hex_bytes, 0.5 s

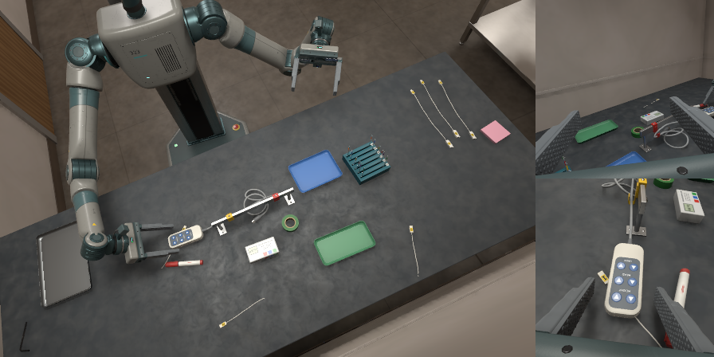R -459 1151 304, 69 68 24, 33 0 -94, 86. L 70 896 737, -17 7 -98, -99 -5 16, 128. Base. Camera 1194, -9 90 42, 100 10 0

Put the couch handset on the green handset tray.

7B37F489080080080054B800800800800800800000800800800
